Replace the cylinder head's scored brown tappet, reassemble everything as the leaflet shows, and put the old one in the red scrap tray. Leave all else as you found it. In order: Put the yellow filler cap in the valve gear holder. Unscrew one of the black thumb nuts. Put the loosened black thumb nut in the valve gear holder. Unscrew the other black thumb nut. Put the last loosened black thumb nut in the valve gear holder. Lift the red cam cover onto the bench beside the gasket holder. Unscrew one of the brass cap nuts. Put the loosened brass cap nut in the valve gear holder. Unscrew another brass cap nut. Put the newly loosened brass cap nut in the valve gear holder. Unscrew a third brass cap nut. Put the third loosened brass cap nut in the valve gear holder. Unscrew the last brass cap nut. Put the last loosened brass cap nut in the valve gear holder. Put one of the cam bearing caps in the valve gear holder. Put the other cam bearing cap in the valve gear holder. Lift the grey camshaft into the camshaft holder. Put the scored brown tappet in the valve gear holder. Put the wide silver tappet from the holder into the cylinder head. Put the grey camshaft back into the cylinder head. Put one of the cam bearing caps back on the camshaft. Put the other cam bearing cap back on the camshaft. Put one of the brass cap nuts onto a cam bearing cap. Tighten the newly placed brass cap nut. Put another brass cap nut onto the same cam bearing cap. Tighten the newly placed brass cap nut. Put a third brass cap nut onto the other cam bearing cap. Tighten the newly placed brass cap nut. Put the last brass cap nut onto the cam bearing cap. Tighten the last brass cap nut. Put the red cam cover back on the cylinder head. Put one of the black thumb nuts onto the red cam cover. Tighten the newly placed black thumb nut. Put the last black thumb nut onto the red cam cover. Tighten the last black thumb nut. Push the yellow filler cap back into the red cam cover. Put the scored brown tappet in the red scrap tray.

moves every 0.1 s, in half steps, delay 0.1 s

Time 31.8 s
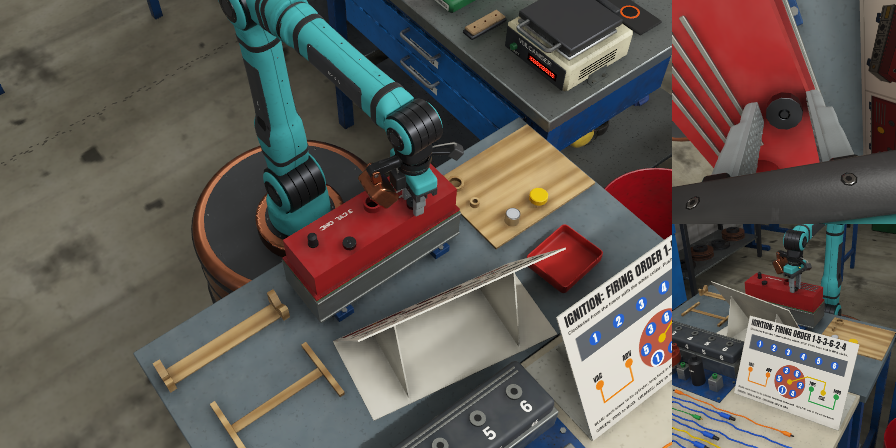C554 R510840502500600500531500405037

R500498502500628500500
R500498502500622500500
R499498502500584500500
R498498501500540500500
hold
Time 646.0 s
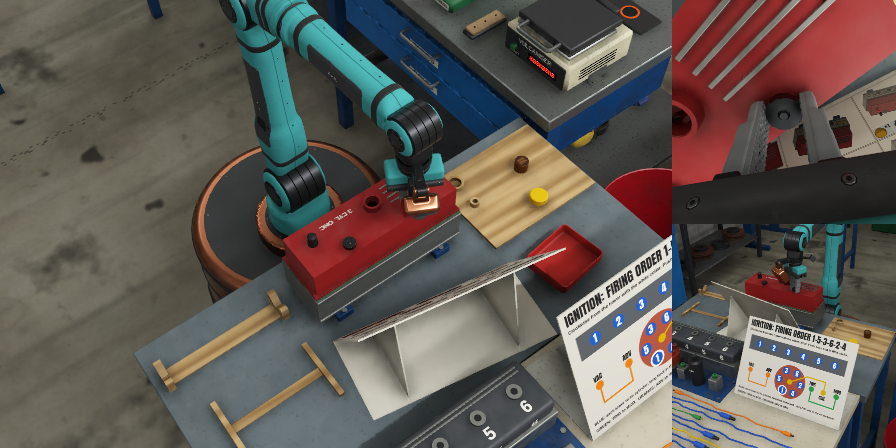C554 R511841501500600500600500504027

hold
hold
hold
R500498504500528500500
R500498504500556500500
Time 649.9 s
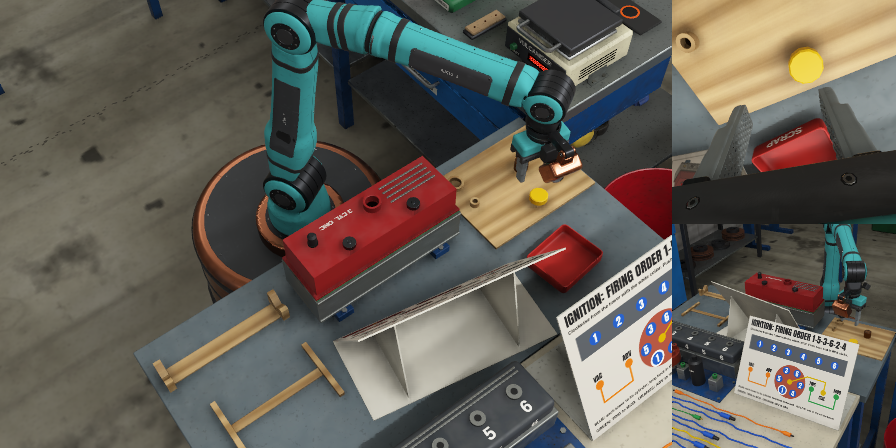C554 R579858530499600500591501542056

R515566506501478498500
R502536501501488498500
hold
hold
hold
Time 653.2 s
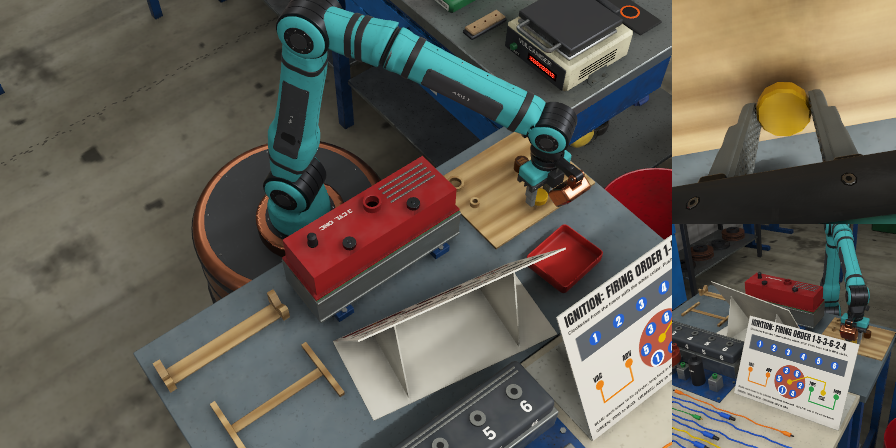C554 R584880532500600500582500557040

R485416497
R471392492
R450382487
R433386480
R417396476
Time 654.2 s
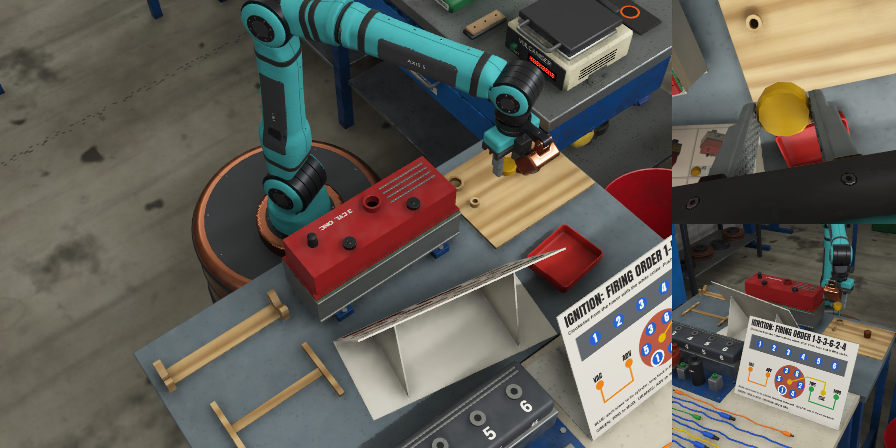C554 R556840524501600500582499557040

R381442464
R379448465
R377454463
R377460463
R375466462
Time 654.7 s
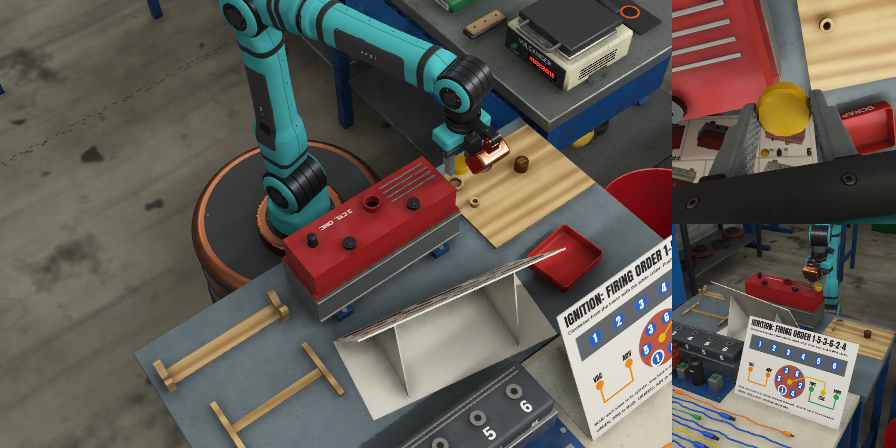C554 R532829516501600500582499557040

R373474463
R371482462
R373492463
R383510465
R400528469
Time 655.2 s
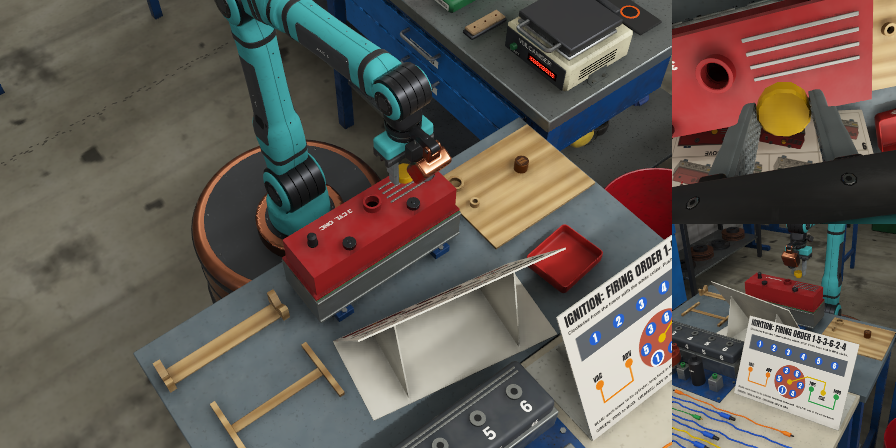C554 R504824507501600500582499557040

R433540481
R465544491
R488532496
hold
hold
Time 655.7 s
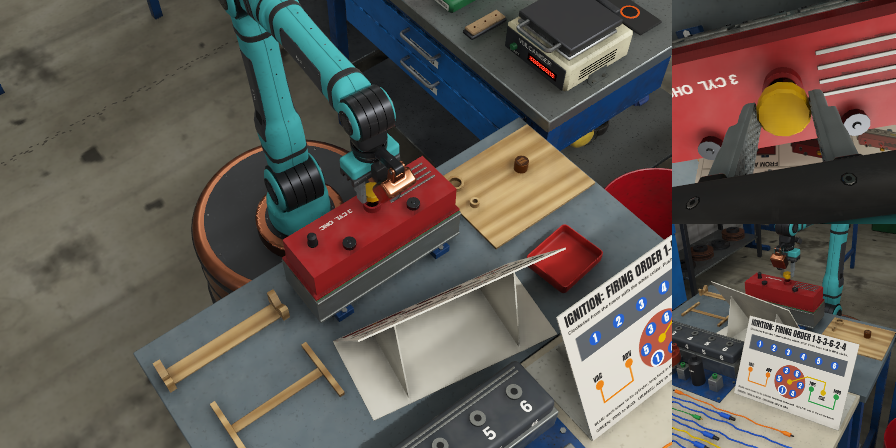C554 R490832503500600500582500557040

hold
hold
hold
R501500503
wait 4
R498502503
R498506503
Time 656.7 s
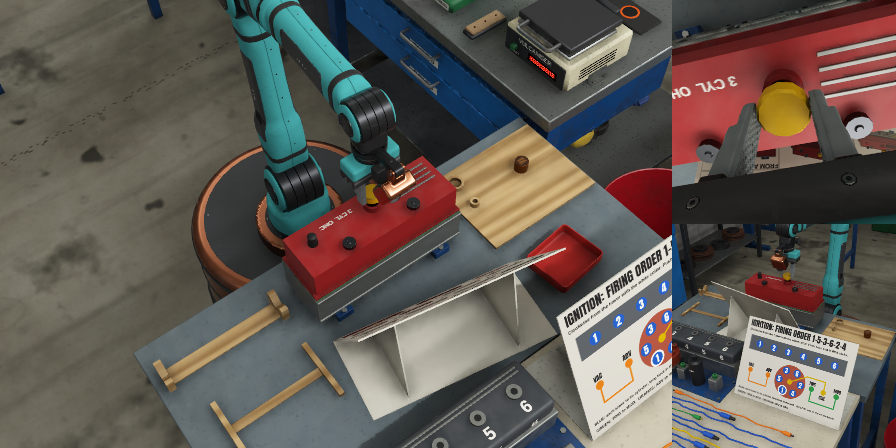C554 R490832503500600500582500557040

R498510503
R499510502
R499510502
R499510502
R499510502
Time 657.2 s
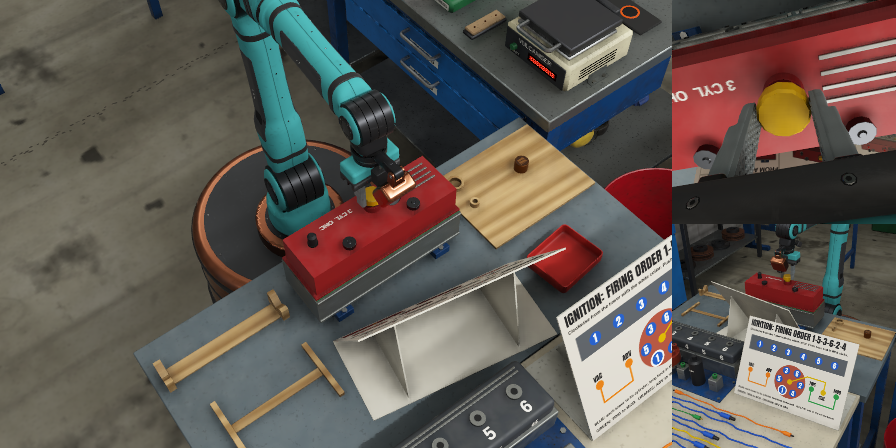C554 R490835503500600500582500557040

R499510502
R499510502
R499510502
R499512502
R499516502
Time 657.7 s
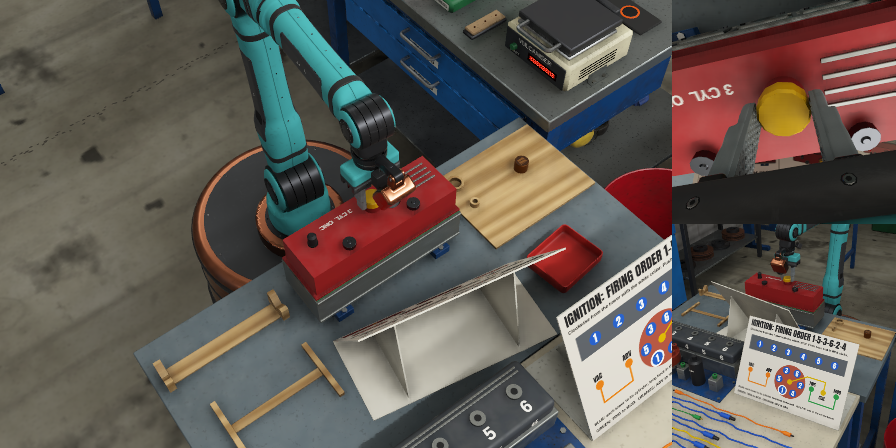C554 R490837503500600499582500557040

hold
hold
R499510502
R499504502
R499500502
R499494502
hold
R499494502500500500500
hold
hold
R499498502
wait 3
R499498502500500500514
R499498502500500500512
hold
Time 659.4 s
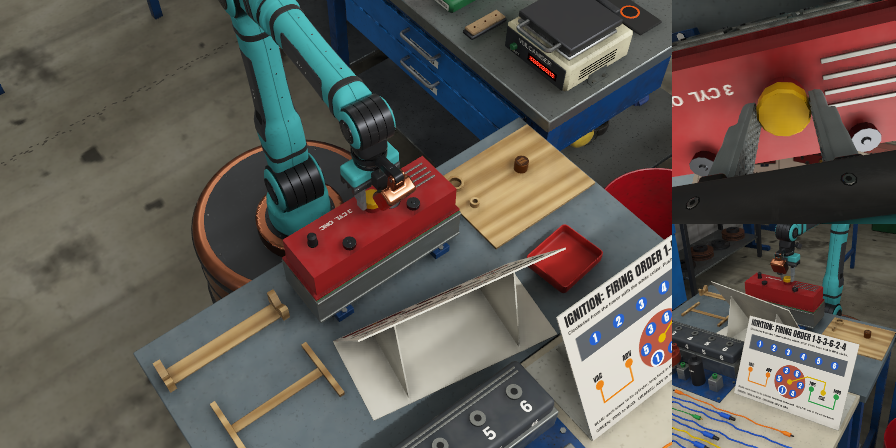C554 R490837503500600500582500557053

hold
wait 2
R499476502
R502454504
R515442513
R536448525
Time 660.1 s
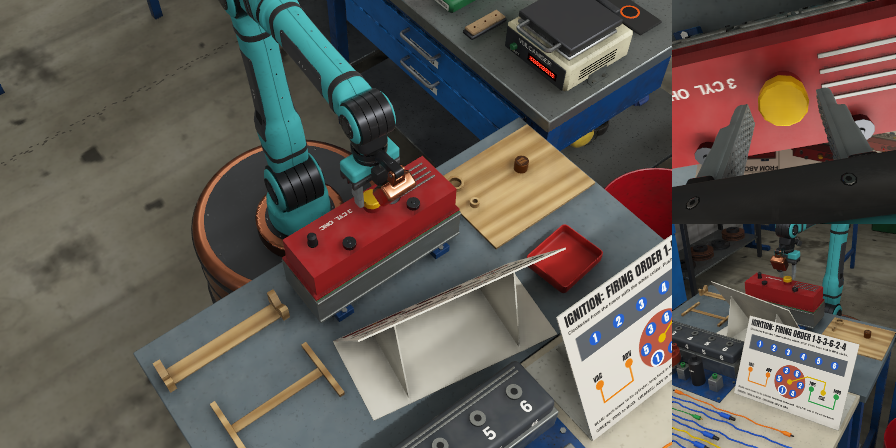C554 R490832503500600500582500557052

R565466543
R591482558
R606502568
R610512569500500500490
R610522569
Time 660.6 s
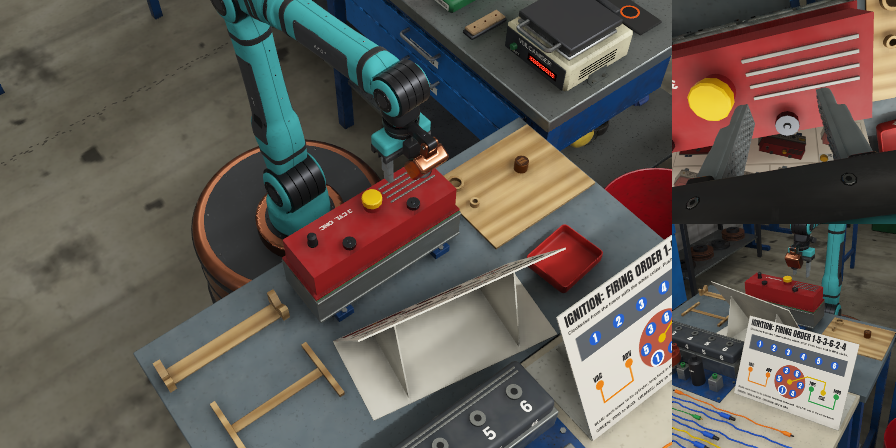C554 R508827514500600499582501557052

R610528569501500498500
R609536568
R607538567
R607542567
R605546566
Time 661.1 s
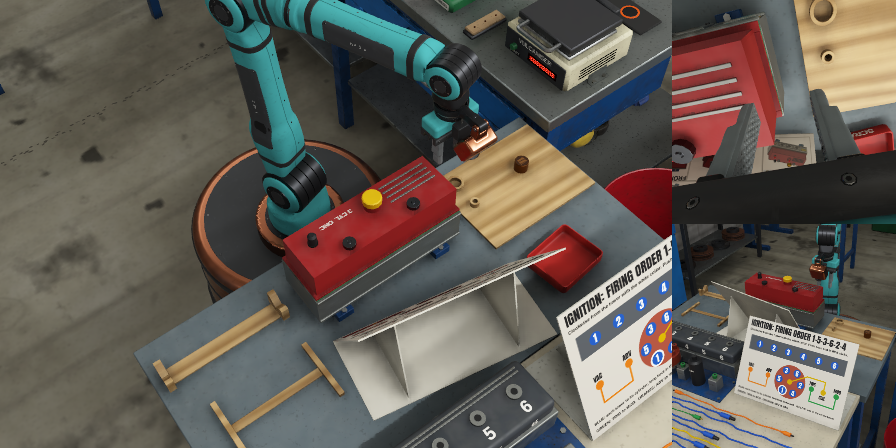C554 R535835531499600499582501557042

R603550566
R601552565
R600558562
R599562561
R597568560
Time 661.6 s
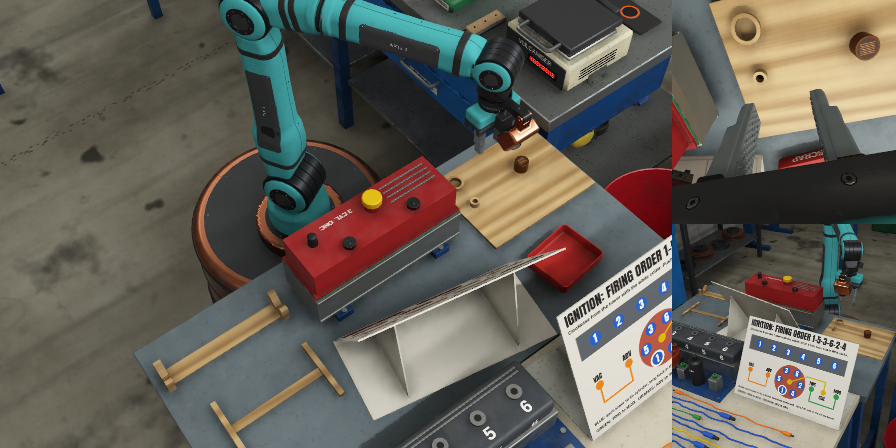C554 R559848545499600499582501557042

R591574558
R583584553
R570590543
R547582530
R525566517
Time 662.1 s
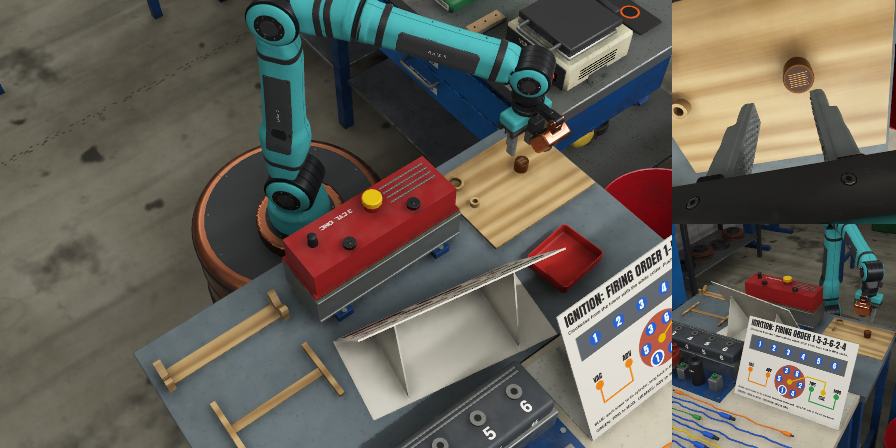C554 R577866556499600499582501557042

R508540506
hold
hold
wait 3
R496496499
hold
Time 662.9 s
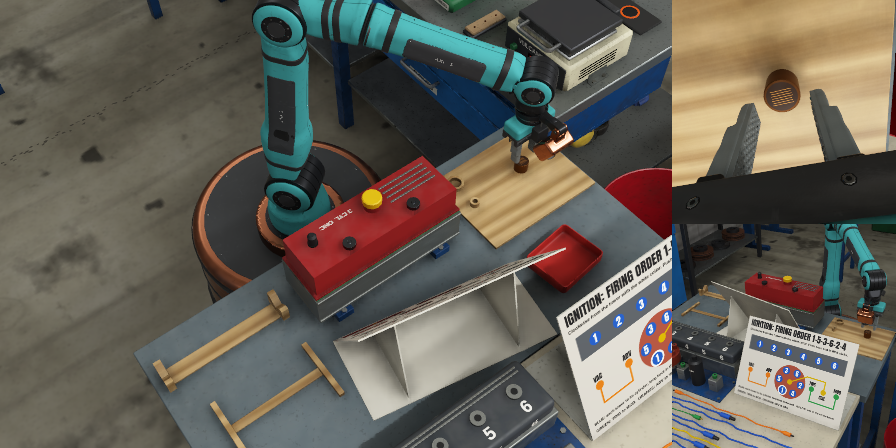C554 R578872557500600500582500557042

hold
hold
R496508499
R496520499
R496530499
R497530501
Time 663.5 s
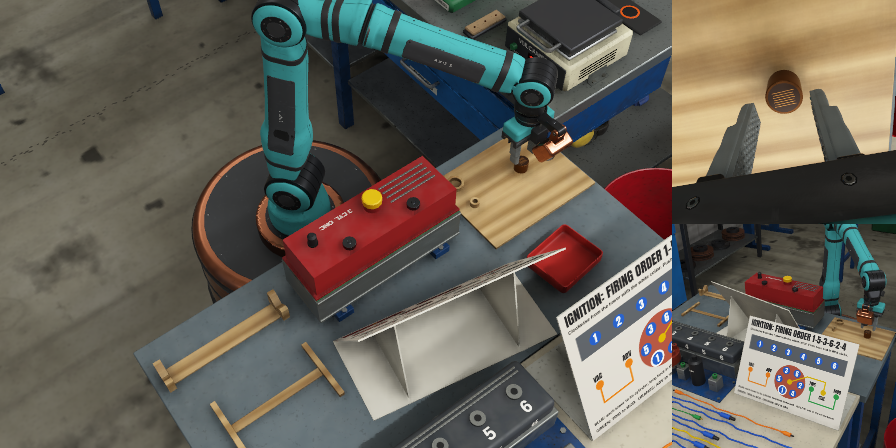C554 R577873557500600500582500557042

R497522501
R497514501
hold
hold
hold
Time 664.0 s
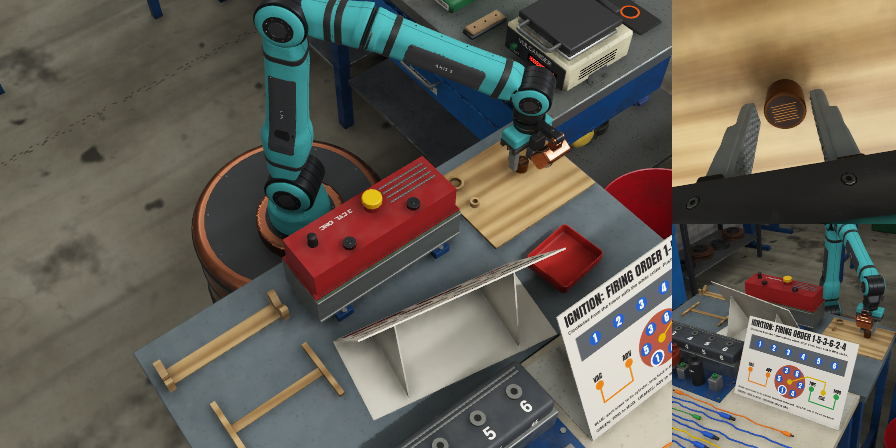C554 R577879557500600500582500557042

R497496501500500500460
R497496501500500500460
R497498501500500500464
hold
hold
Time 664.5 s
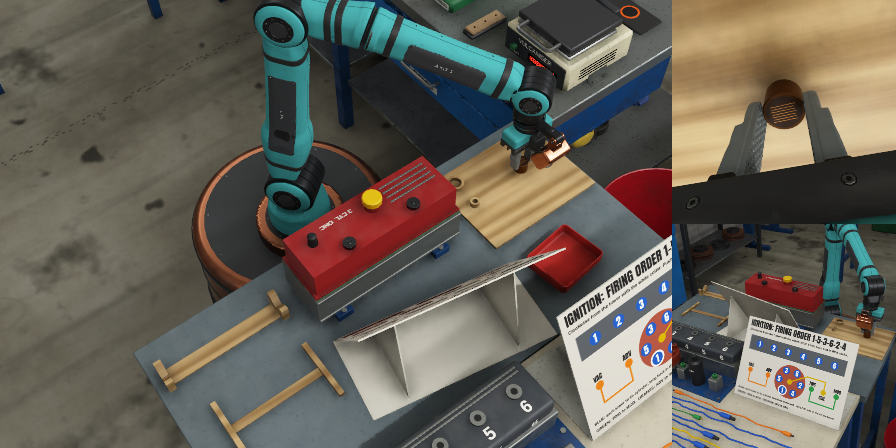C554 R577879557500600500582500557032

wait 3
R499478497
R501456488
R506432463
R513424436
R520428409
R525440393
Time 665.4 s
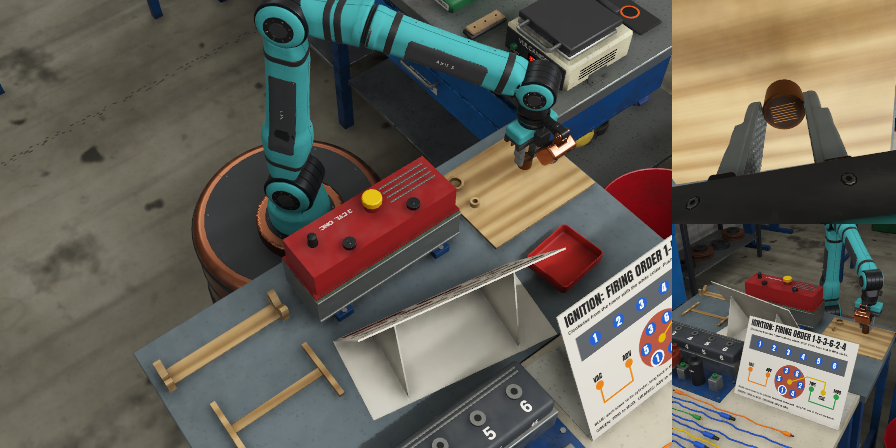C554 R579869551500600500582500557032

R528454383
R528464378
R528474376
R528482376
R528492376
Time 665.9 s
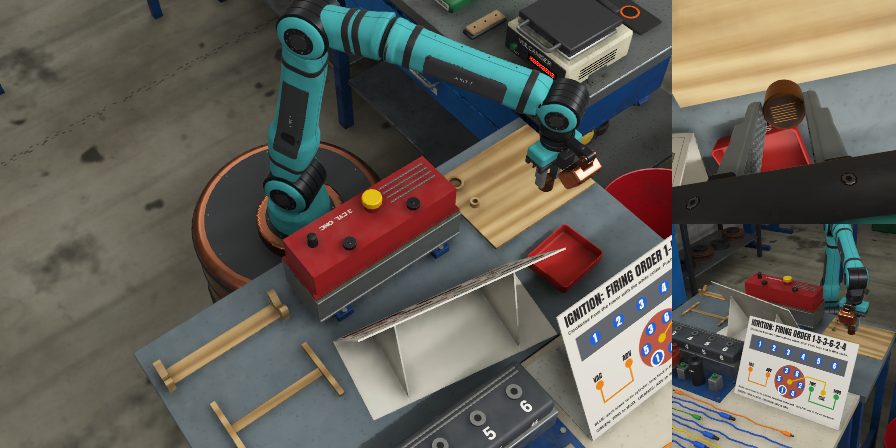C554 R586858522500600500582500557032

R528504378
R528522386
R523538399
R515548430
R507546461
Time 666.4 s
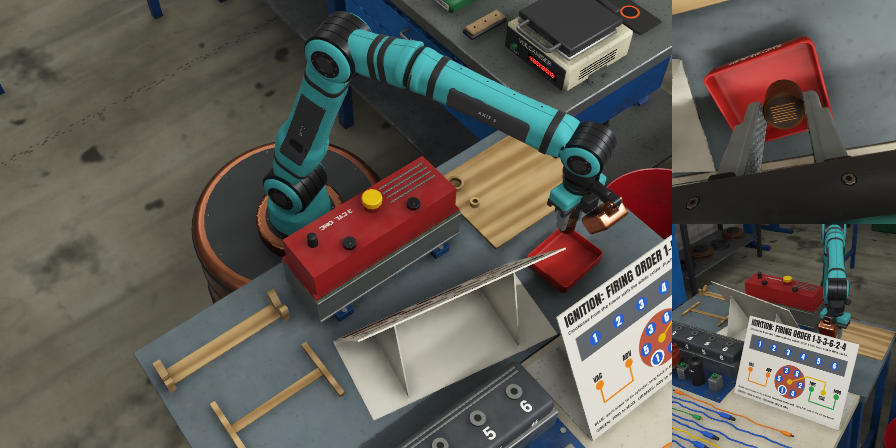C554 R592862498500600500582500557032

R500530486
hold
hold
hold
R494514498
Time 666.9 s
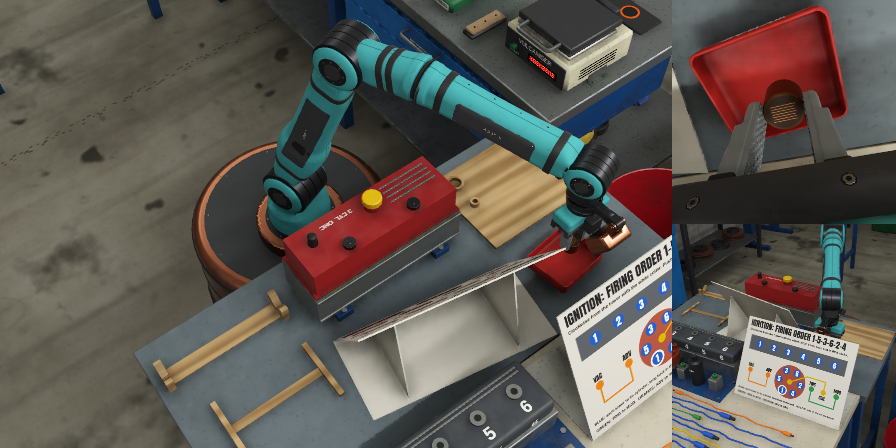C554 R593868493500600500582500557032

R491532496
R486548493
R485550494
R488540496
R494526498
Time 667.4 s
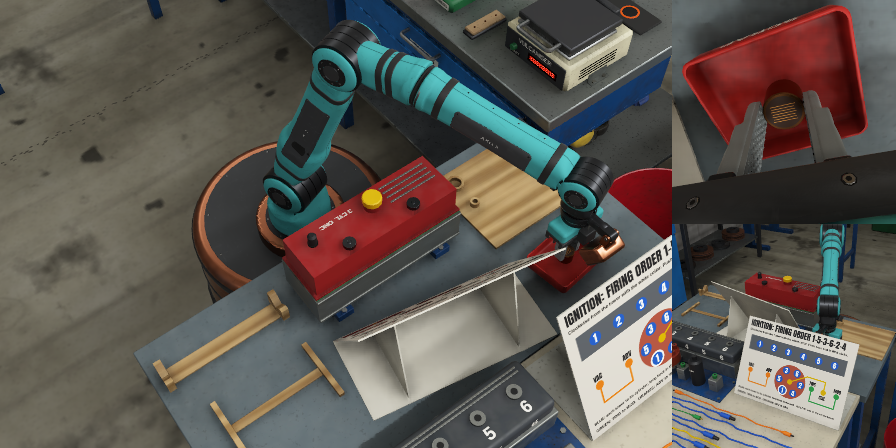C554 R591877491500600500582500557032

R497512501
hold
hold
R497496501
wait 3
R497498501500500500514
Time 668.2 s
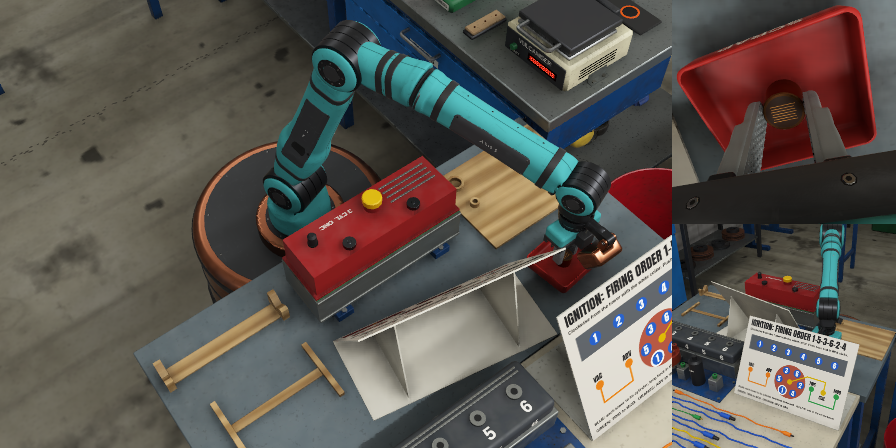C554 R591880491500600500582500557032

R497498501500500500510
hold
hold
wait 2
R499478502
R499458502
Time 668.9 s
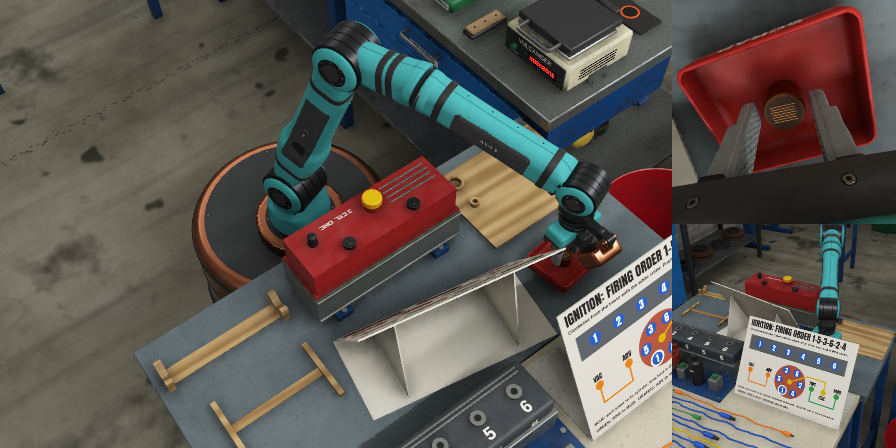C554 R591880491500600500582500557042

R499424502
R497400501
R497382501
R497380501
R497380501
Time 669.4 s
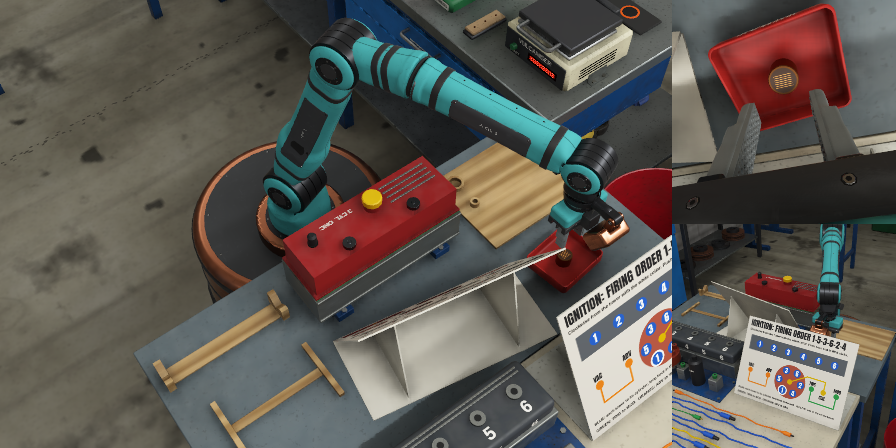C554 R591857491500600500582500557042

R497384501
R497402501
R497428501
R497460501
hold
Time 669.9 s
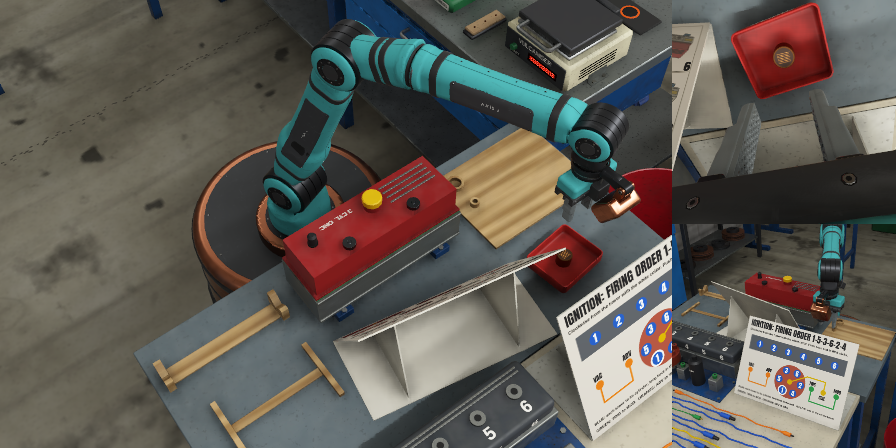C554 R591839491500600500582500557042

R497494501
hold
hold
hold
hold
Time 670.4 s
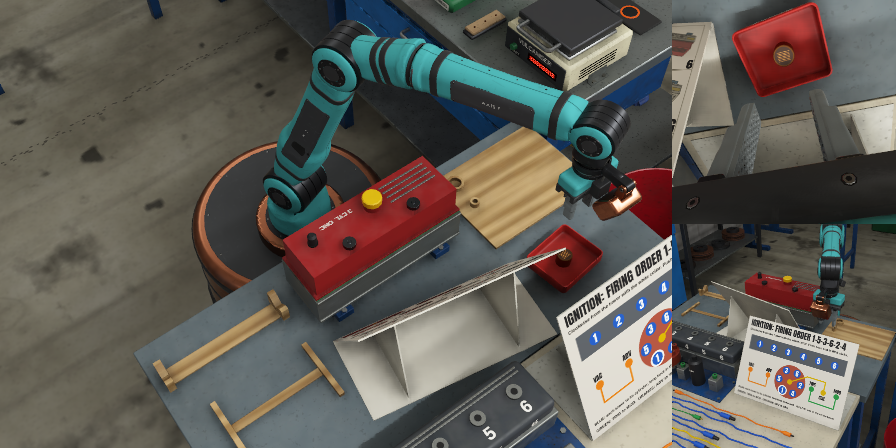C554 R591838491500600500582500557042

hold
hold
hold
hold
hold
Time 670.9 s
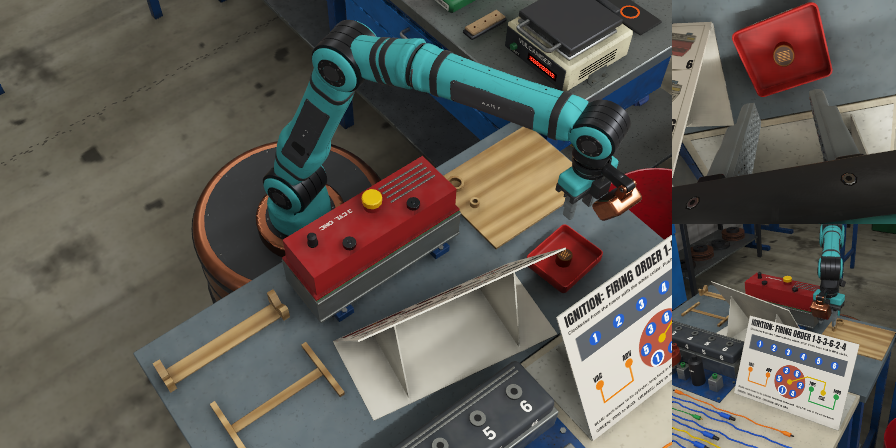C554 R591838491500600500582500557042

done
